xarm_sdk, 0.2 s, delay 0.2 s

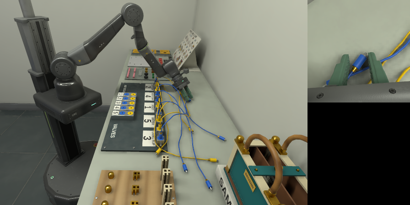R 601 428 19, 70 -7 -71, -9 -100 0, 30. Camera 946 -493 570, -46 71 -53, 82 57 4
arm.set_servo_cartesian([600.9, 427.6, 18.9, 179.9, -45.0, -5.3])
arm.set_gripper_position(235)

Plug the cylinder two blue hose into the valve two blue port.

arm.set_servo_cartesian([601.4, 428.2, 10.7, 179.9, -45.0, -4.8])
